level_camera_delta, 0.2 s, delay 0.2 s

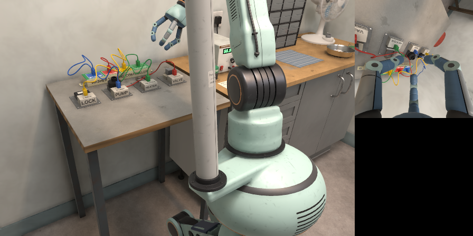R -52 314 1077, -52 78 -34, -64 -63 -44, 50, tips 0 -33 147, 29 17 147, -29 16 146. Base. Camera 1317, 1 52 86, 100 -3 0

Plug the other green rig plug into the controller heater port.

done
